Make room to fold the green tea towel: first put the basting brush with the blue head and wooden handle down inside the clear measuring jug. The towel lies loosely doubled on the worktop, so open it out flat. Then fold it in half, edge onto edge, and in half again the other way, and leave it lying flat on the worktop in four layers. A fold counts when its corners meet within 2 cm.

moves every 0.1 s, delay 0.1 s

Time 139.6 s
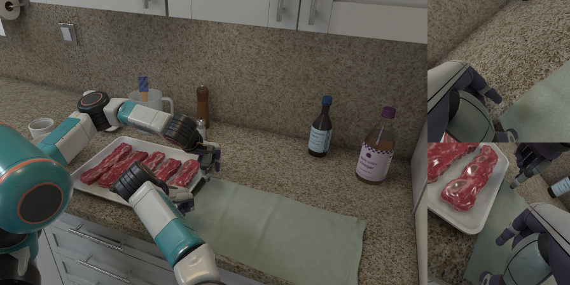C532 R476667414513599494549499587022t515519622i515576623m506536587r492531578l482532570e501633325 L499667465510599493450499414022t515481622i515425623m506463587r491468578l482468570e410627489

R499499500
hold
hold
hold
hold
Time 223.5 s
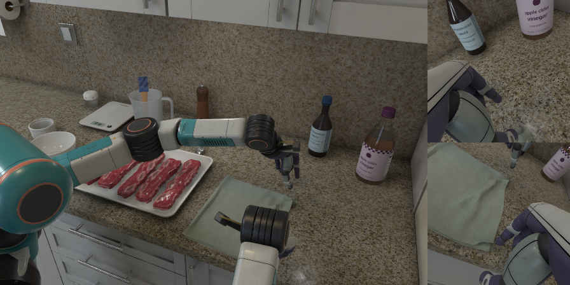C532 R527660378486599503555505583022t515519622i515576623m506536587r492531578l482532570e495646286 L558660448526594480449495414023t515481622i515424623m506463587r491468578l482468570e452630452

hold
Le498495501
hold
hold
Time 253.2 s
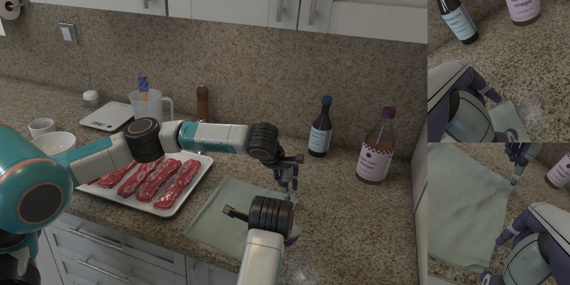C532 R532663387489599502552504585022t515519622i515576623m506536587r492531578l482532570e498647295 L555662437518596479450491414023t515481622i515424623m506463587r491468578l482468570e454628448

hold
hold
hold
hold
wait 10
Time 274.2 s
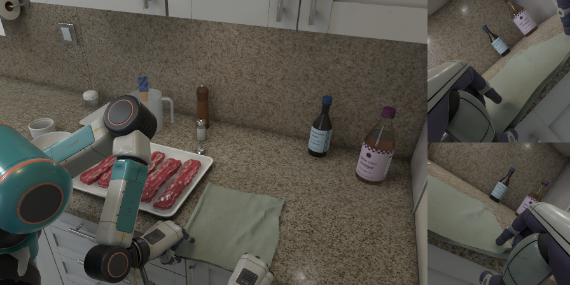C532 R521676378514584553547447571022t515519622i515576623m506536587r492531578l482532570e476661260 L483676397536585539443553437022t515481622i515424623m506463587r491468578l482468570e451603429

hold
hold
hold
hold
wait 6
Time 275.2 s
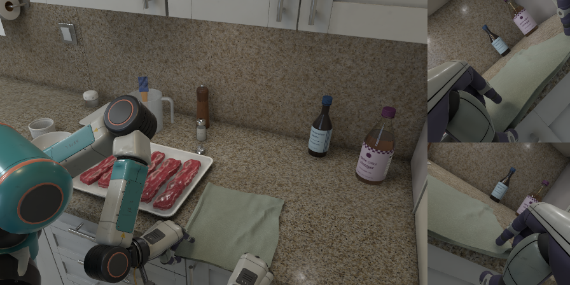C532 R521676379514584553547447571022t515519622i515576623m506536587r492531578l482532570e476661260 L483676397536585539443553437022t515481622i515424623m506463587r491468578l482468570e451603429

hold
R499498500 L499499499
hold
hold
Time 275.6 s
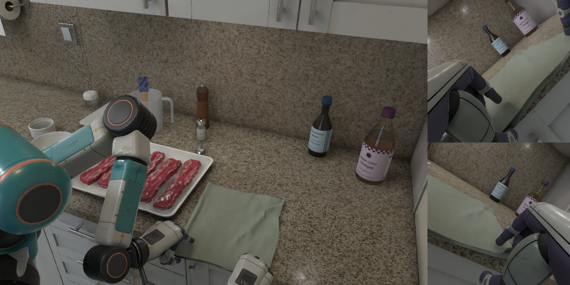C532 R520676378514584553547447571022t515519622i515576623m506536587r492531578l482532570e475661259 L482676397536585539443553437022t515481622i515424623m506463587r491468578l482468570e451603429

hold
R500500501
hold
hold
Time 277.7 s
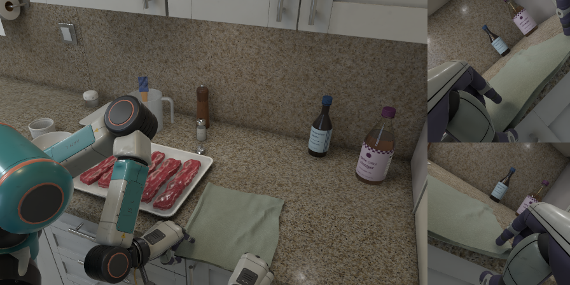C532 R521676379514584553547447571022t515519622i515576623m506536587r492531578l482532570e476661260 L483676397536585539443553437022t515481622i515424623m506463587r491468578l482468570e451603429

hold
hold
hold
hold
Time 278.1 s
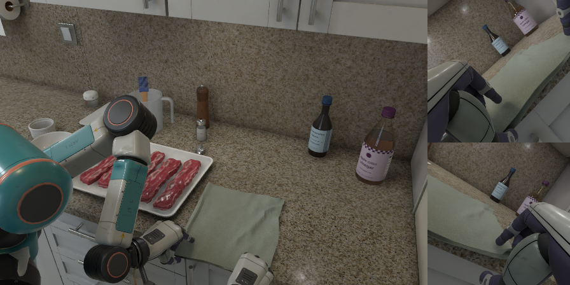C532 R520676379514584553547447571022t515519622i515576623m506536587r492531578l482532570e476661260 L482676397536585539443553437022t515481622i515424623m506463587r491468578l482468570e451603429

hold
hold
hold
hold
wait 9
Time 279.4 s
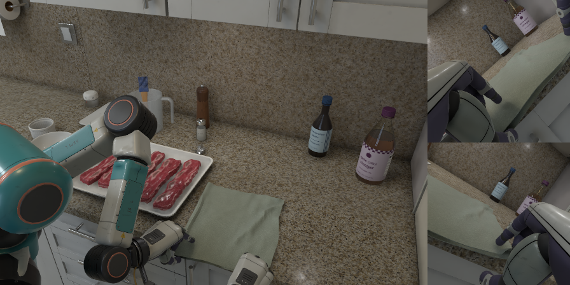C532 R521676379514584553547447571022t515519622i515576623m506536587r492531578l482532570e476661260 L483676397536585539443553437022t515481622i515424623m506463587r491468578l482468570e451603429

hold
hold
hold
R499499500 L499499500
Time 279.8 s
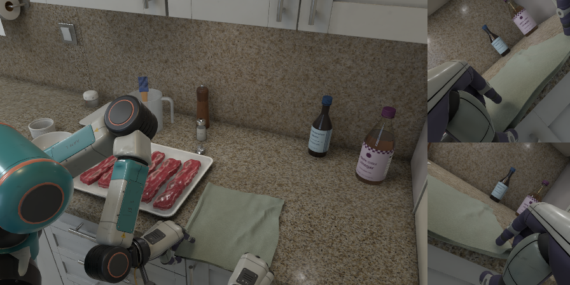C532 R521676379514584553547447571022t515519622i515576623m506536587r492531578l482532570e476661260 L483676397536585539443553437022t515481622i515424623m506463587r491468578l482468570e452603429

hold
L500500501
hold
hold
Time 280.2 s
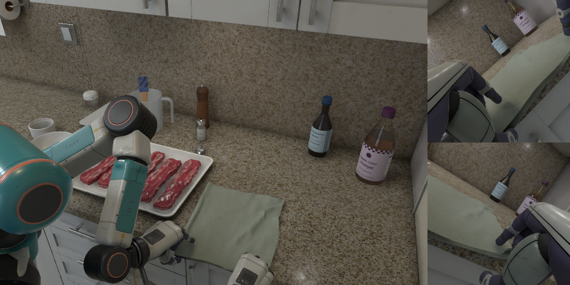C532 R521676379514584553547447571022t515519622i515576623m506536587r492531578l482532570e476662260 L483676397536585539443553437022t515481622i515424623m506463587r491468578l482468570e451603429

hold
hold
hold
hold
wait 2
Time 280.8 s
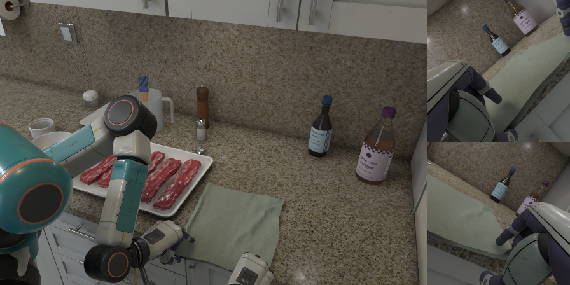C532 R521676379514584553547447571022t515519622i515576623m506536587r492531578l482532570e476662260 L483676397536585539443553437022t515481622i515424623m506463587r491468578l482468570e451603429

hold
hold
hold
hold
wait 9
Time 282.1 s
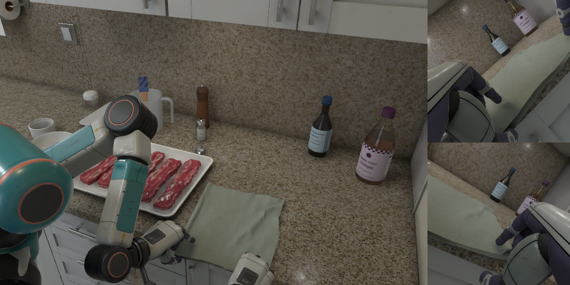C532 R521676379514584553547447571022t515519622i515576623m506536587r492531578l482532570e476662260 L483676397536585539443553437022t515481622i515424623m506463587r491468578l482468570e452603429

L499499499
hold
hold
hold
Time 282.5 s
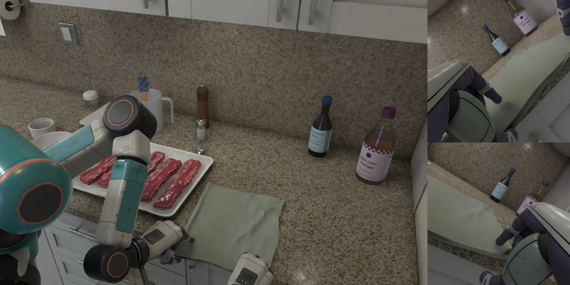C532 R521676379514584553547447571022t515519622i515576623m506536587r492531578l482532570e476661260 L482676397536585539443553437022t515481622i515424623m506463587r491468578l482468570e451603429

hold
hold
hold
hold
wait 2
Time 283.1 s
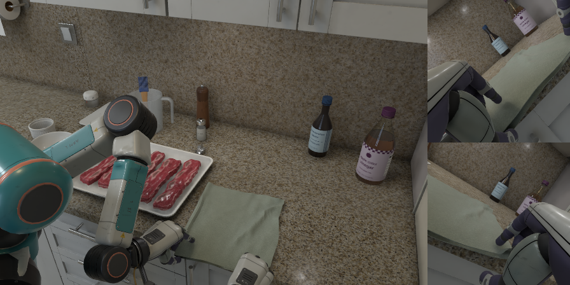C532 R521676379514584553547447571022t515519622i515576623m506536587r492531578l482532570e476661260 L483676397536585539443553437022t515481622i515424623m506463587r491468578l482468570e451603429

hold
hold
hold
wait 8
L499499500
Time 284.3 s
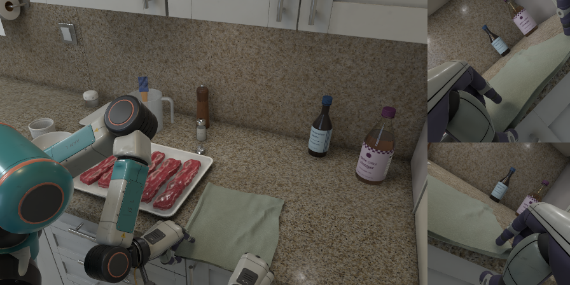C532 R521676379514584553547447571022t515519622i515576623m506536587r492531578l482532570e476661260 L483676397536585539443553437022t515481622i515424623m506463587r491468578l482468570e451603429

hold
R500500501
hold
hold
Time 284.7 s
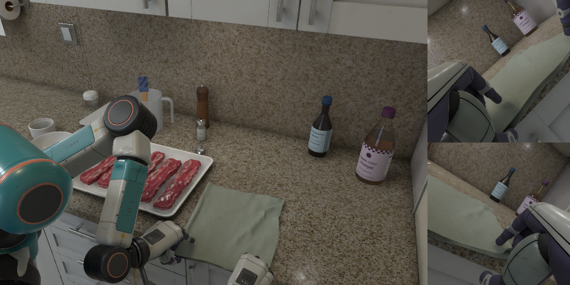C532 R521676379514584553547447571022t515519622i515576623m506536587r492531578l482532570e476662260 L483676397536585539443553437022t515481622i515424623m506463587r491468578l482468570e451603429

hold
hold
hold
hold
hold
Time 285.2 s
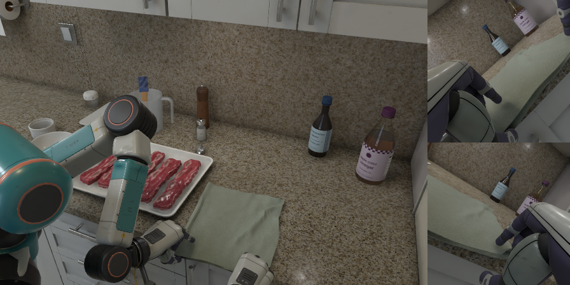C532 R521676379514584553547447571022t515519622i515576623m506536587r492531578l482532570e476662260 L483676397536585539443553437022t515481622i515424623m506463587r491468578l482468570e451603429

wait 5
R500500502t500499500i500501500 L499501499t500497500i500502500
R501501505t500495500i500505500 L499502499t500501500i500499500
R501502507t500492501i500508500e505501506 L499502499t500505500i500495500
R501503507 L499502499t500509500i500491500
R501503504t500496500 L500503500
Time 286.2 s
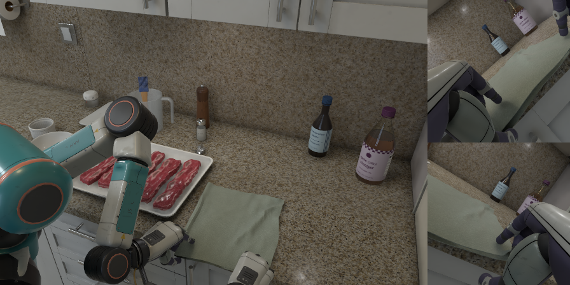C532 R521676381514584553547447571028t515515622i515580623m506536587r492531578l482532570e477662261 L483677397536585539443553437024t515482622i515423623m506463587r491468578l482468570e452604429

R500505501 L500504500
R500505500 L500504500
R499504500 L499504500
R499503498 L499503500
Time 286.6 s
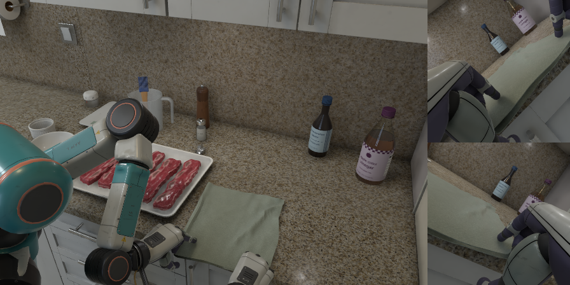C532 R522678382514584553547447571034t515511622i515584623m506536587r492531578l482532570e478663262 L483678397536585539443553437034t515489622i515417623m506463587r491468578l482468570e453605428

R497501496
R497500494
R497500492 L500500500500500501500
R497500492i499498500
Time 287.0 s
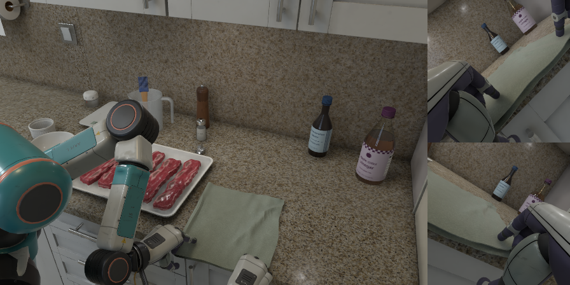C532 R521679380514584553547447571035t515511622i515585623m506536587r492531578l482532570e476663261 L483679397536585539443553437035t515489622i515415623m506463587r491468578l482468570e453606428

R498499494
R499496497 L500497500i500502500
R500493500i500497500 L500493500
R503494508i500499500 L504494504
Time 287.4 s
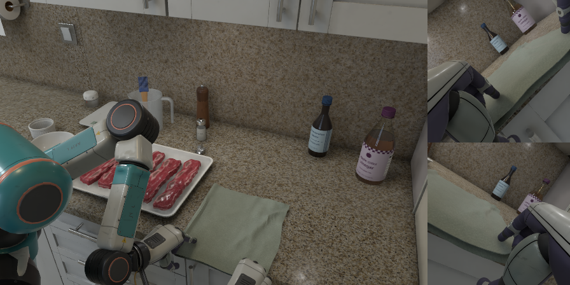C532 R520679378514584553547447571034t515511622i515584623m506536587r492531578l482532570e474661259 L483679397535585539443553437034t515489622i515416623m506463587r491468578l482468570e453605428

R506497515 L507498507i500499500
R509500517i500501500 L510501509e496496504
R508500515i500501500 L509500507e495493501
R504499509 L505499504e497495500
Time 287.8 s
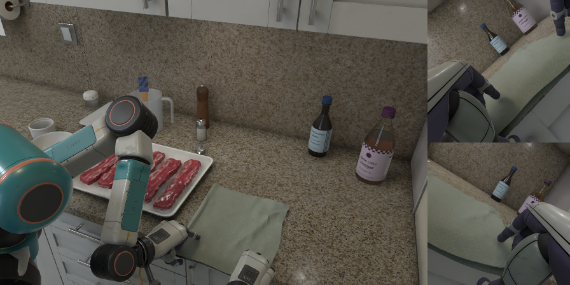C532 R522677383514584553547448571034t515511622i515583623m506536587r492531578l482532570e479663263 L485678399535585539443553437034t515489622i515416623m506463587r491468578l482468570e451604431

hold
R500500500
hold
hold
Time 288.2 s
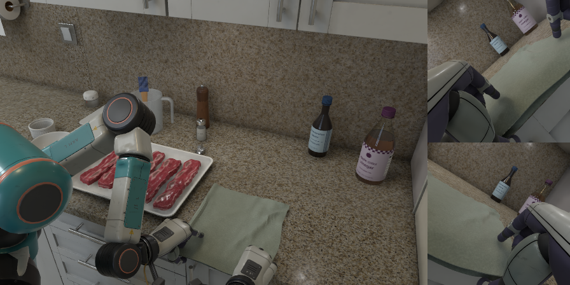C532 R524677385514584553547447571034t515511622i515584623m506536587r492531578l482532570e480664266 L487678400535585539443553437035t515489622i515416623m506463587r491468578l482468570e451602431

hold
R499499500
L500499500
hold
R499500500
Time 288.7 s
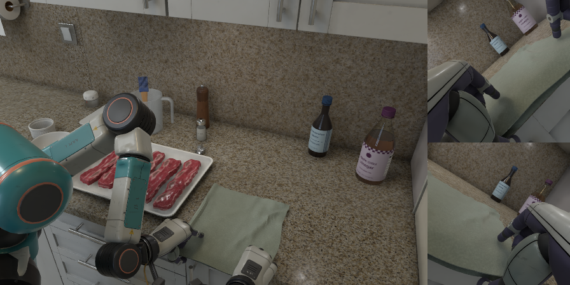C532 R524677385514584553547447571034t515511622i515584623m506536587r492531578l482532570e480665266 L487678400535585539443553437035t515489622i515416623m506463587r491468578l482468570e451602431

hold
R499499500
R500499501 L500500501
R500499501
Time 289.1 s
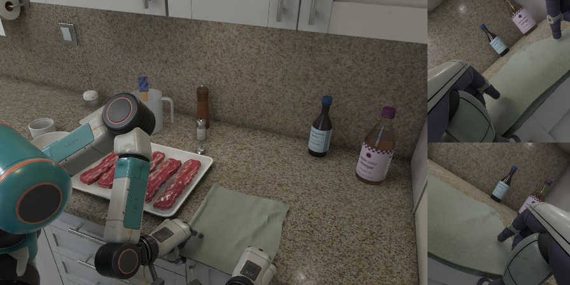C532 R523678385514584553547447571034t515511622i515584623m506536587r492531578l482532570e480665266 L487678400535585539443553437035t515489622i515416623m506463587r491468578l482468570e450602431

hold
L500500500
hold
R499500499
